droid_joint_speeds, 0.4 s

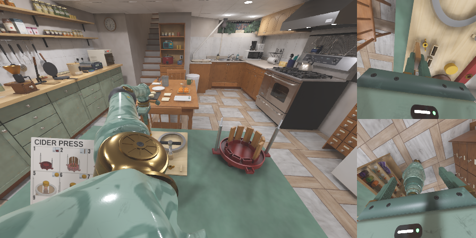R joints 151 93 -120 131 -129 141 -159, 298 -395 270, 0 1 -100, -57 -82 -1, 110. L joints 73 100 -101 36 147 -88 -65, 116 825 104, 0 0 -100, -38 -93 0, 11. Torso joints 344. Base. Head 72 31. Camera 92 86 553, 27 81 -51, 95 -31 0

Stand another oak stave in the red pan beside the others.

[0.00, 0.00, 0.00, 0.00, 0.00, 0.00, 0.00, 0.00, -0.04, 0.09, 0.39, 0.06, -0.20, -0.25, 0.18, 1.00, 0.000, 0.000, 0.000, 0.000, 0.00, 0.00]
